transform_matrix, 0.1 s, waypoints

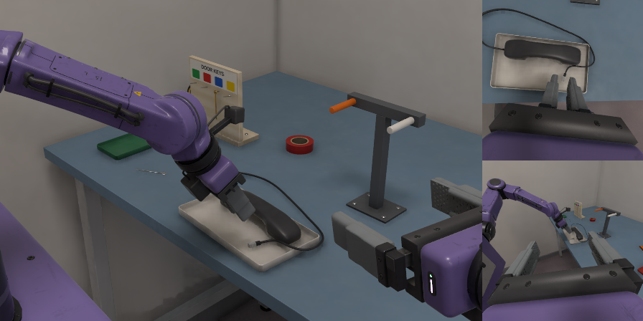R 391 -81 323, 26 95 -16, 97 -25 8, 94. L 539 329 85, 52 -5 -85, -9 -100 0, 20. Camera -9 -371 617, 55 70 -45, 78 -63 -2
right matrix: -0.038 0.965 0.259 0.391 0.179 -0.248 0.952 -0.081 0.983 0.083 -0.163 0.323; gripper: 0.094
left matrix: 0.848 -0.088 0.522 0.539 -0.075 -0.996 -0.047 0.329 0.524 0.000 -0.851 0.085; gripper: 0.020

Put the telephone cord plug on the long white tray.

right matrix: -0.039 0.965 0.259 0.391 0.180 -0.249 0.952 -0.081 0.983 0.083 -0.164 0.323
left matrix: 0.852 -0.085 0.517 0.529 -0.073 -0.996 -0.043 0.329 0.519 -0.001 -0.855 0.117
